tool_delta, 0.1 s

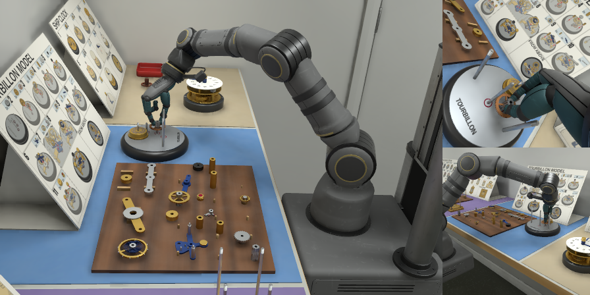R -132 565 1171, 4 100 -8, -90 0 -45, 2, tips 13 27 104, 14 46 105, 5 38 53. Base. Camera 1477, 3 47 88, 100 -6 0

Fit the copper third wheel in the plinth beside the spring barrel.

R499500508500500500498t501508498i501493498m500500500 B500500500
